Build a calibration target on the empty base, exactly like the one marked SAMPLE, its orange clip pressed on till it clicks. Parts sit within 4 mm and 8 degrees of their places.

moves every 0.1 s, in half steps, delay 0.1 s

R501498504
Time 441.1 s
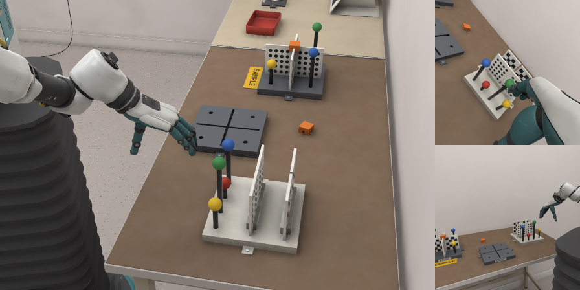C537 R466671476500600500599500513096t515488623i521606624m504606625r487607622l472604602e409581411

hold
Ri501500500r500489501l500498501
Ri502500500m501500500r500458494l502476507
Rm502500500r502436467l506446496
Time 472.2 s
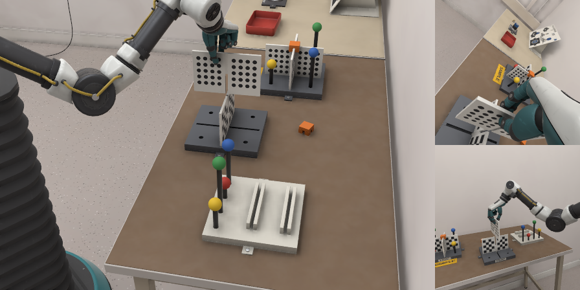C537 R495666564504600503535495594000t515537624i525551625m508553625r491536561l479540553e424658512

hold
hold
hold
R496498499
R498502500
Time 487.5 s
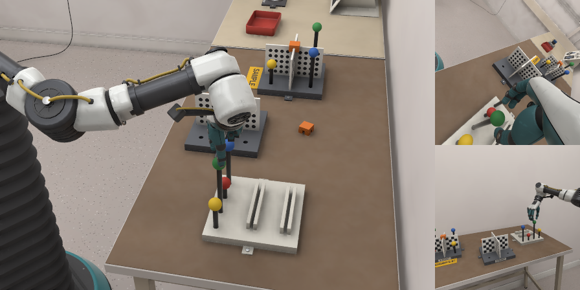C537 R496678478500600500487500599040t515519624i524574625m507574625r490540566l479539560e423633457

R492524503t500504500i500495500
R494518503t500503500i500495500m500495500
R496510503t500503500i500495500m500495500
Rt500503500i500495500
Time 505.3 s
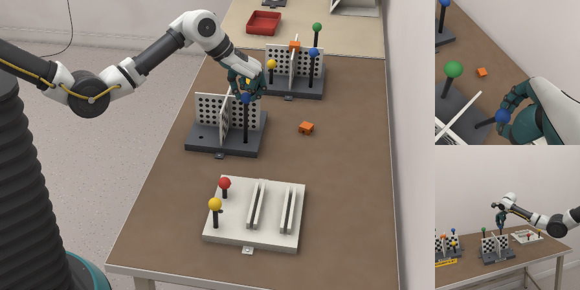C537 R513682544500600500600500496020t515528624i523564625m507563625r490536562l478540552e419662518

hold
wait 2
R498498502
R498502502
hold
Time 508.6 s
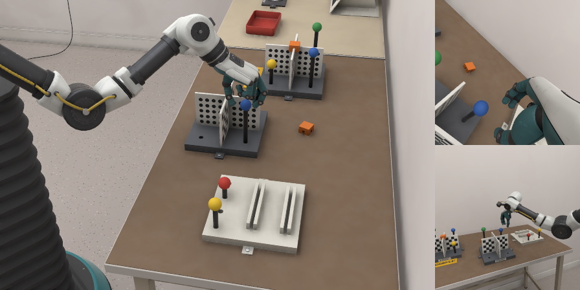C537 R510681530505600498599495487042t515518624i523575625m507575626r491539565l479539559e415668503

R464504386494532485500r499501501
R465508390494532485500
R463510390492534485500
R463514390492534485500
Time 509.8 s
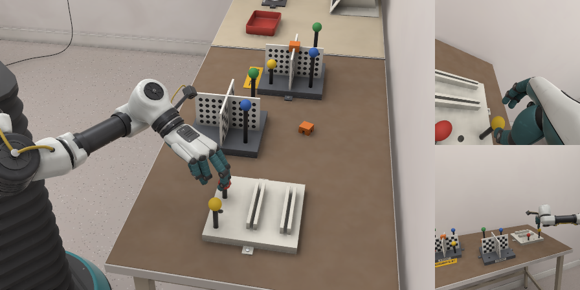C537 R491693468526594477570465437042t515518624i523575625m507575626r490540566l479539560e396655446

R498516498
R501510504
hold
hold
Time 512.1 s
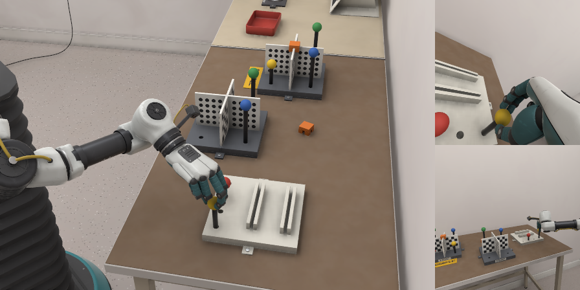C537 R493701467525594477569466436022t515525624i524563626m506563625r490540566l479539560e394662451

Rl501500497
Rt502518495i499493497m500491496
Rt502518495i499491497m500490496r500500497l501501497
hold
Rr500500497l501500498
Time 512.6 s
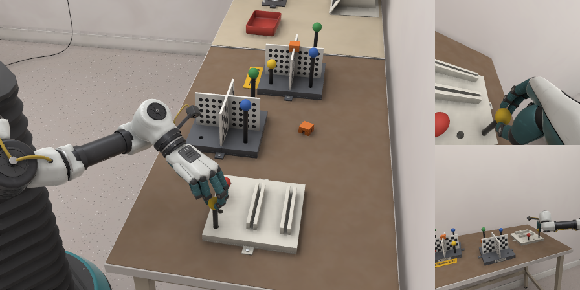C537 R493701467525594477569466436020t515527624i524563625m506562625r490540561l479540555e394662451

Rt501519495r500501497l500500498
hold
Rt501520494m499490496r500501497l500500498
Rr500497501
Rr500497501
Rt502519494
Rr500498502
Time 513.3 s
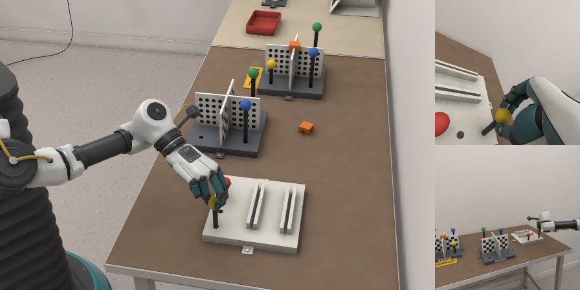C537 R493701467525594477569466436020t515528624i524563625m506562626r490538560l479540553e394662451

Rr500498502
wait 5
R498480502
R498462502
R497454508500496500500
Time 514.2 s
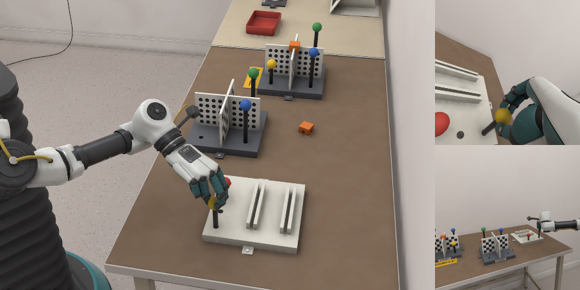C537 R492699467525594477569466436020t515528624i524563625m506562626r490536561l479540553e395659449

R492462517500494500500
R482464543500484500500
R473464570500474500500
R468466595500464502500
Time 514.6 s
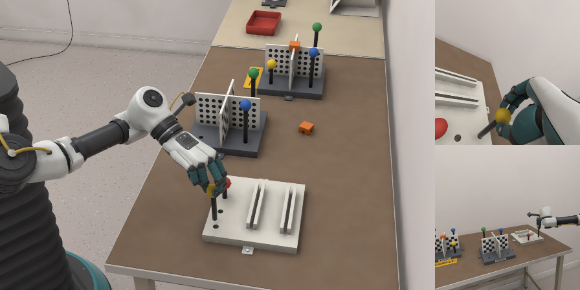C537 R490691474528594479575466444020t515528624i524563625m506562626r490536561l479540553e396655445

R470472605500462502500
R473476611502460500500
R475482612502460500500
R479486612500458500500
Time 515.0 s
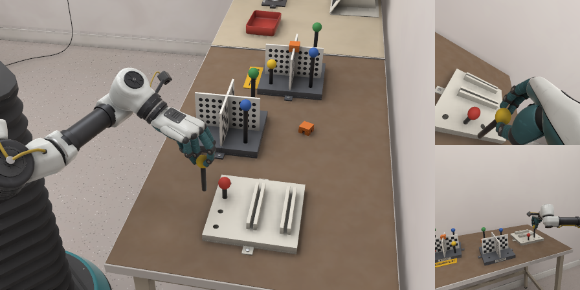C537 R484687495531594488588466465020t515528624i524563625m506562626r490536561l479540553e391666453

R483490613500458500500
R487494615502458500500
R490498616502458500500
R492502616500458500500
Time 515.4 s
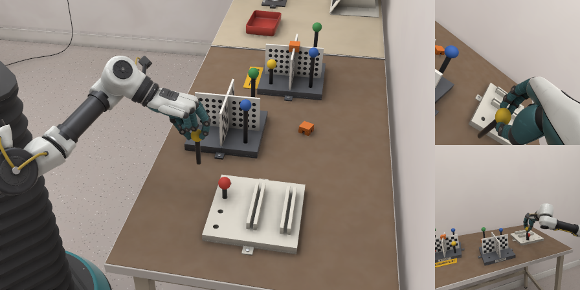C537 R482686515533594496593467488020t515528624i524563625m506562626r490536561l479540553e386680473

R495506614500460500500
R499510615502458500500
R503516613502460500500
R505520596502466500500
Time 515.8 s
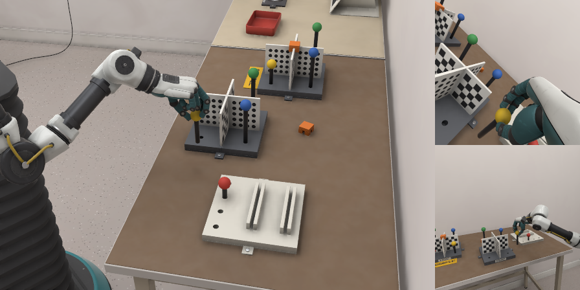C537 R481688537533594505593467514020t515528624i524563625m506562626r490536561l479540553e383686493

R504524576502474500500
R502524544500484500500
R500522518500492500500
R499516504
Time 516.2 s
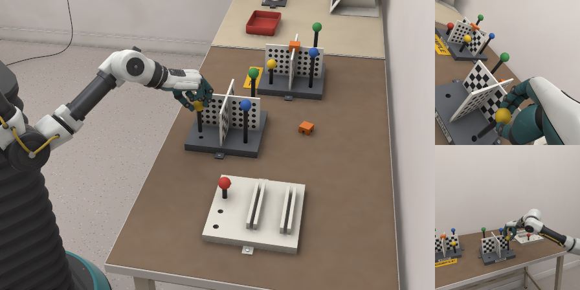C537 R482693551532594510590467528020t515528624i524563625m506562626r490536561l479540553e382686501

R498510500
R498504500
hold
hold
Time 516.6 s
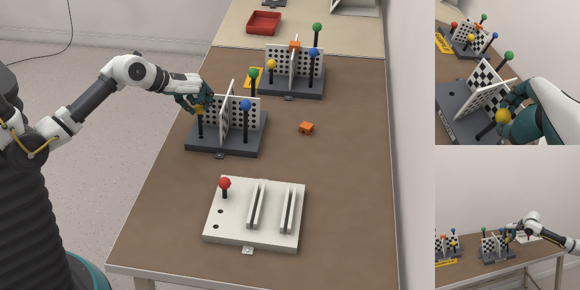C537 R482695551531594511590467529020t515528624i524563625m506562626r490536561l479540553e382687500

hold
R498498500
R498502500
R498506498
R498504500
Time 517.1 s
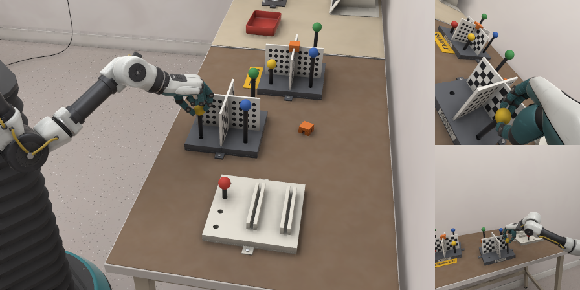C537 R482696550531594511590467529020t515528624i524563625m506562626r490536561l479540553e381687500

R498502500
R498502502
R498504500
R498504502
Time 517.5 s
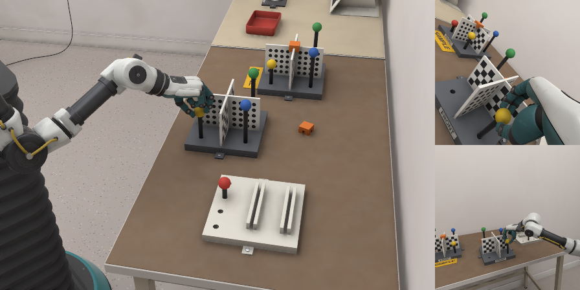C537 R483697550531594511590467529020t515528624i524563625m506562626r490536561l479540553e381687499

R498506502
R498508502498500498500
R498510502
R498510502
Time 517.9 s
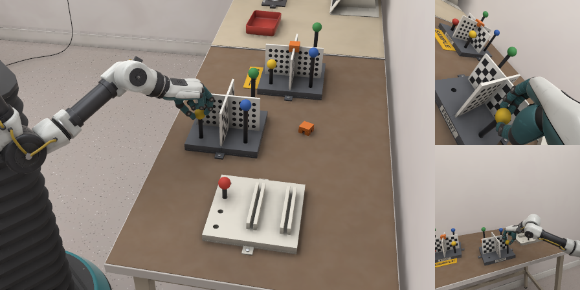C537 R483699551532594510590467529020t516528624i524563625m506562626r490536561l479540553e380687500

R498508502
R498506500
hold
R498500500
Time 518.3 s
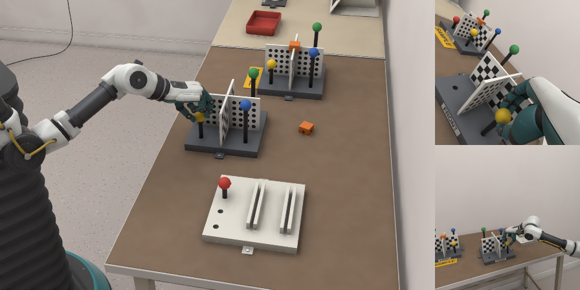C537 R483701551532594510590466529020t516528624i524563625m506562626r490536561l479540553e380687500

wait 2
Rt501510498i499495499m500495498
R498498502t500499500i500499500m500499500
R498496502t500498500i500502500m500502500
Rt500496500i500504500m500504500
R498492500t500491500i500511500m500513500r500501501l500500502
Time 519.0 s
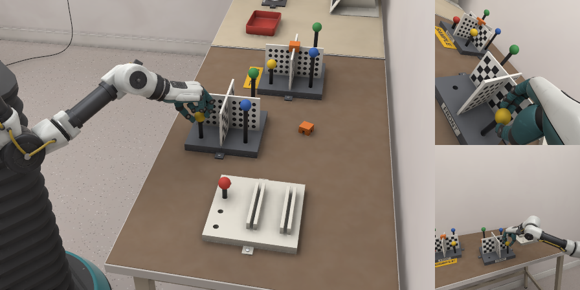C537 R483701551532594510590467529025t515525624i524565625m506564626r490536561l479540553e380687500

R498486500t500491500i500510500m500513499l500499503
R498474500t500495500i500507500m500508500r500503503
R498464500i500502500l501499503
R494456487500504500500t500501500l500500502
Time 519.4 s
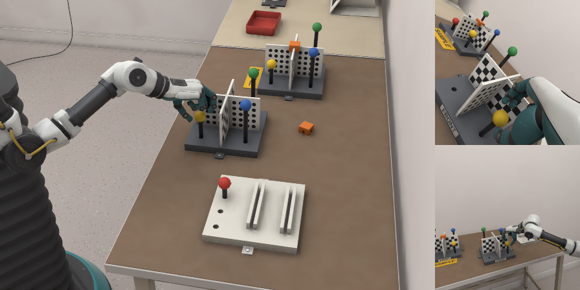C537 R482696550532594510590466529042t515518624i524575626m506576626r490539564l479538556e381687500

R492456469500510500500r500501501
R492458439500520500500r500501501l500500502
R496466414500526500500
R504478397500530500500r500501501
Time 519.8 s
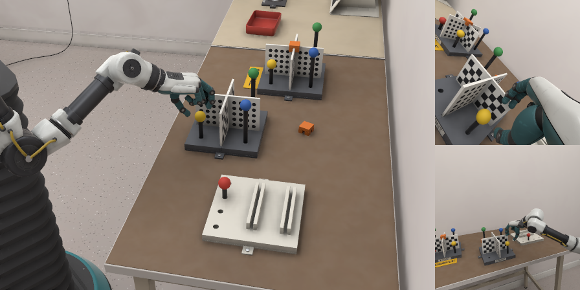C537 R482690540533594506592466519042t515518624i524575626m506575626r490539565l479538558e383686491

R514490391500532500500l500501501
R522500392500532500500
R524508396498530500500
R529518399498526500500
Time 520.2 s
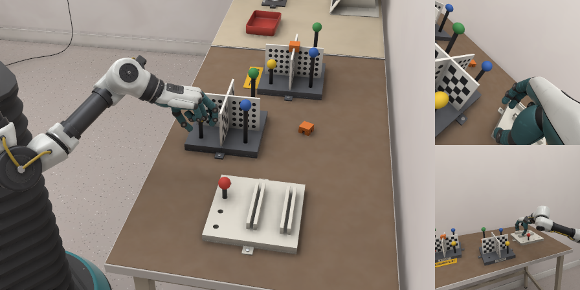C537 R486690516533594499594467497042t515518624i524575626m506575626r490540566l479539559e388678469

R533524401498524500500
R535528402500522498500
R534530411500520498500
R529532428500516500500
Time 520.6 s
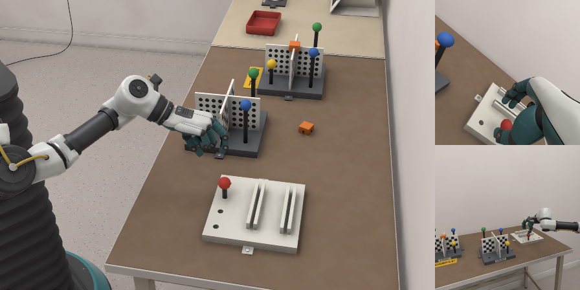C537 R493696497533594494593466483042t515518624i524575626m506575626r490540566l479539559e391666453

R523530448500512500500
R512526472
R505522489
R498514500
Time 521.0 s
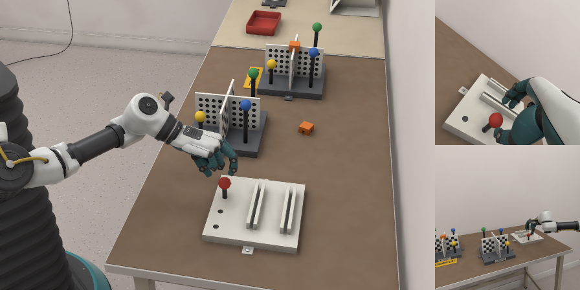C537 R496702491533594493592466480042t515518624i524575626m506575626r490540566l479539559e391664451

R498508502
hold
hold
hold
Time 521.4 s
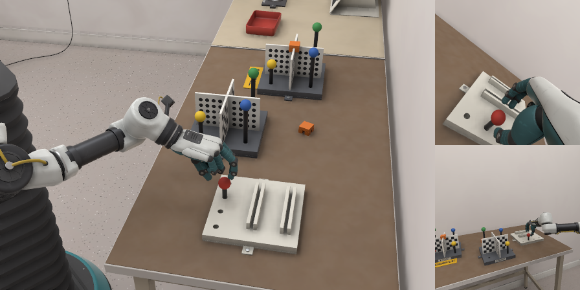C537 R495703491533594493592466480042t515518624i524575626m506575626r490540566l479539559e391665452

R506510501t500505500i500495500m500494500
R510520501498500500500
R512524500t500505500i500494500m500494500
R508516501t500504500i500494500m501494500
Rt499504500i500494500m501494500
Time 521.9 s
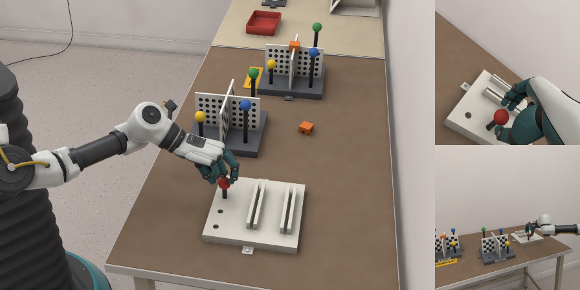C537 R498707491533594492592466480030t516524624i524568626m506568626r490540566l479539559e390668456

Rt499504500i500494500m500494500
Rt500505500i500494500m500494499
Rt500500499i500494500m500499499
R500498502t500506499i499497499m500496499
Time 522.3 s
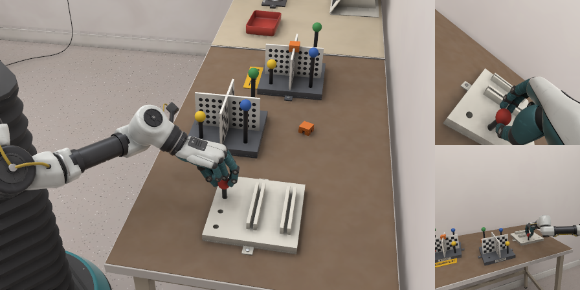C537 R498707491533594492592466480023t515525625i524563626m506564626r490540566l479539559e390669456

Rt501516496i498494498m499493497r500501498l500500498
Rt502525492i498491496m499489495r500500497
Rt502520494i499492497m499491496l501500497
Ri499490497m500490496r500500497
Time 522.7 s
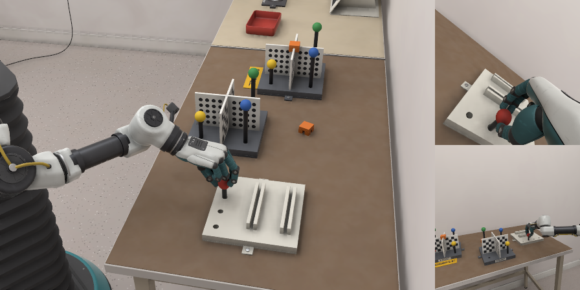C537 R498707491533594492592466480020t515528624i524563625m506563625r490540564l479539557e390669457

Rt502518495r500500497l501501498
Rt502519495m500489496l501501498
Rr500500497l500500498
Rl500500498
hold
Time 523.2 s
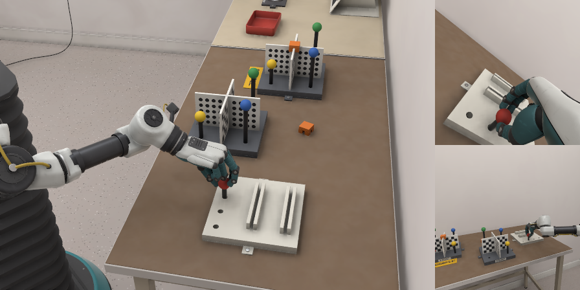C537 R498707491533594492592466480020t515527624i524562626m506563626r491540559l479540554e390669457

Rt502521494r500501497l500501498
Rr500497501
hold
hold
Rr500498502
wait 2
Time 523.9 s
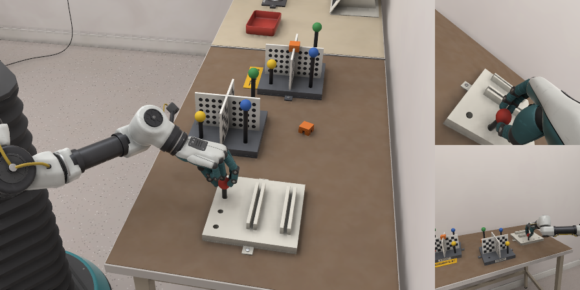C537 R498707491533594492592466480020t515527624i524562626m506563626r491536561l479541552e390669456

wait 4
R498478500
R498460502
R496444513500498498500
R491442525500494500500
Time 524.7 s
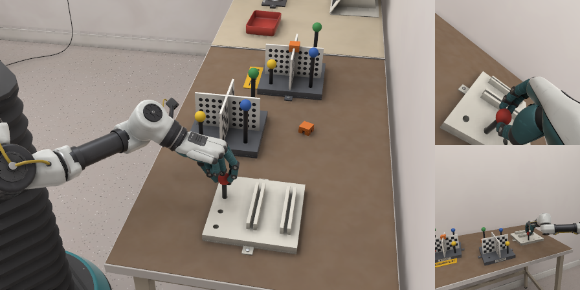C537 R498702491533594493592466481020t515527624i524562626m506563626r491536561l479541552e392666454

R487432550500486500500
R484426573498478500500
R480426593500470500500
R481432599500468500500
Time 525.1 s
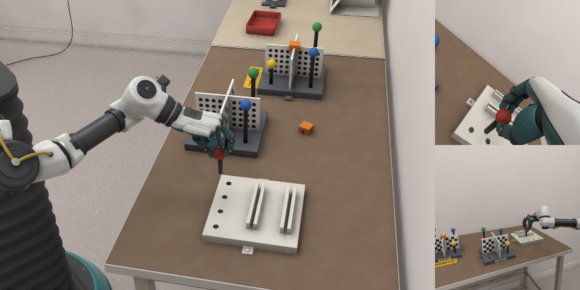C537 R494687506534594498594466496020t515528624i524562626m506563626r491536561l479541552e395665455

R482436605500468500500
R484440609500468500500
R485444613500466500500
R485450613500466500500
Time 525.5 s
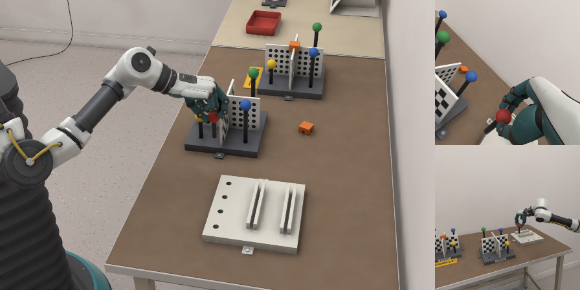C537 R491676527534594505592466516020t515528624i524562626m506563626r491536561l479541552e397674471

R487456615500468498500
R490462616500470498500
R490470618500472498500
R492478618500474500500
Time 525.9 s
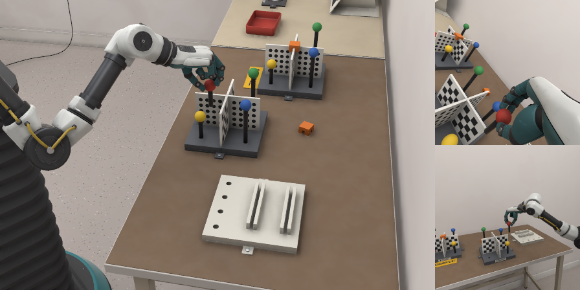C537 R489670550533594512587465534020t515528624i524562626m506563626r491536561l479541552e399679497

R494494620500478500500
R496508618500482500500
R497532609
R496552593
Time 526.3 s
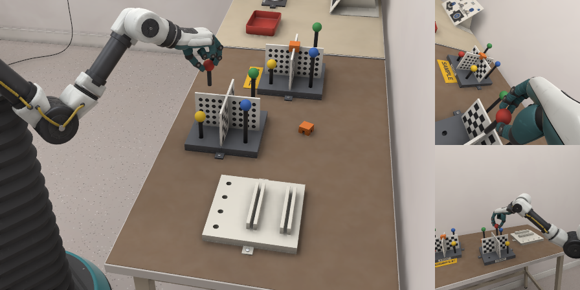C537 R489673573531594515583466543020t515528624i524562626m506563626r491536561l479541552e396679522

R497580571
R498596547500498498500
R499602522
R499592508
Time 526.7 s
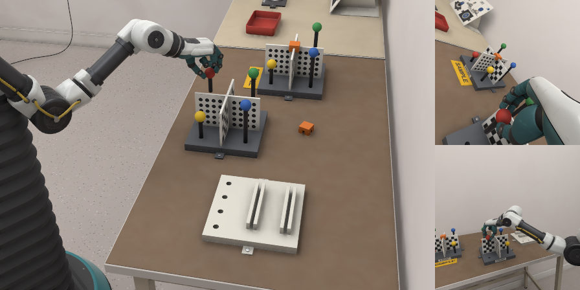C537 R489689581531594514583466544020t515528624i524562626m506563626r491536561l479541552e389680528

R498570500
R498546500
R496524499
R496512499
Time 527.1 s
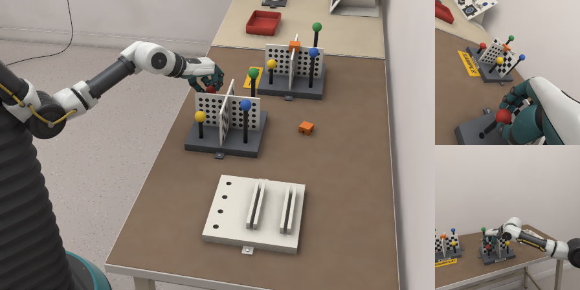C537 R489701581531594515583465544020t515528624i524562626m506563626r491536561l479541552e387681526

hold
hold
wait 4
R498494500
hold
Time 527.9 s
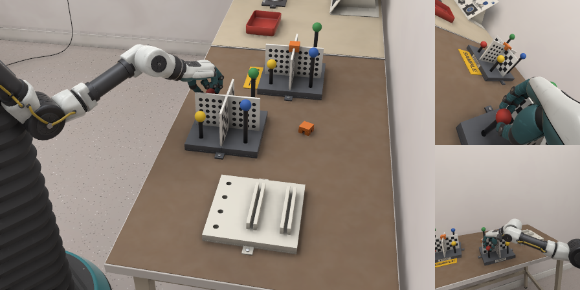C537 R489701581532594515583465544020t515528624i524562626m506563626r491536561l479541552e386682525

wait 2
R496496501
R492500499
R490504499
R492504501
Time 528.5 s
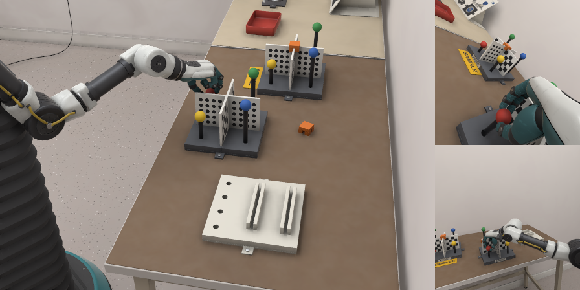C537 R489702581532594515583465544020t515528624i524562626m506563626r491536561l479541552e386682525

R494502501
R496502501
R496504501
R498504500
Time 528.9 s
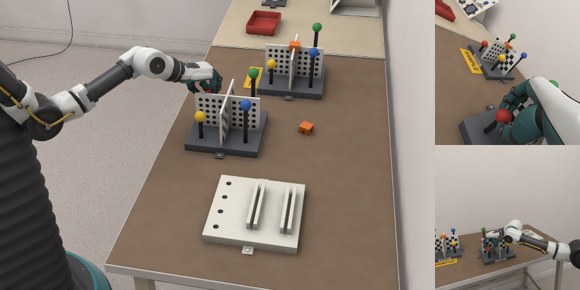C537 R488703581532594515583465544020t515528624i524562626m506563626r491536561l479541552e385682525

R498506500500500502500
R500510500501500504500
R498496500500500500500
R496496501
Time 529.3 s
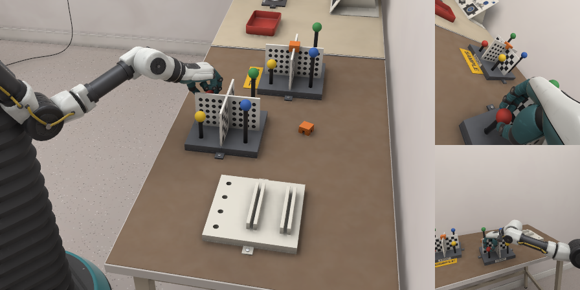C537 R488703581531594515583465544020t515528624i524562626m506563626r491536561l479541552e386682525

hold
hold
hold
hold
R496496501500500502500
